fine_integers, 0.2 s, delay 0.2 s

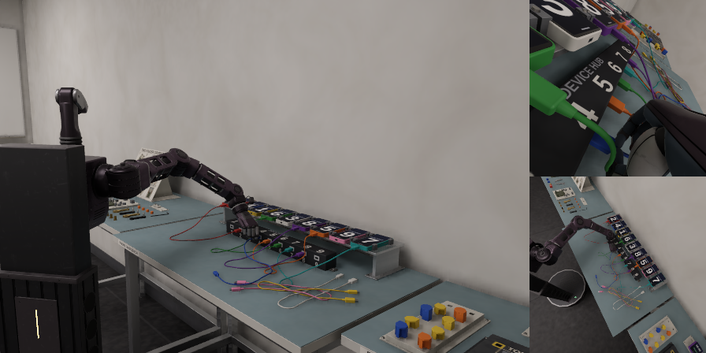R 440 -498 30, 8 -7 -99, -73 -69 0, 0, tips 13 32 90, 16 44 92, 6 37 53, -9 36 47, -18 35 43. Base. Camera -1203 -825 569, 97 17 -17, 17 -99 1
43954,-49850,2956,28469,-12265,1547,0,1257,3204,8994,1582,4410,9166,579,3722,5316,-855,3571,4708,-1818,3459,4278,0,0,0

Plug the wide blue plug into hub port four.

43825,-49628,5697,28533,-12163,1503,953,1472,2333,9058,1437,5536,9141,480,3704,6109,-854,3369,5420,-1770,3295,4844,28,-22,2
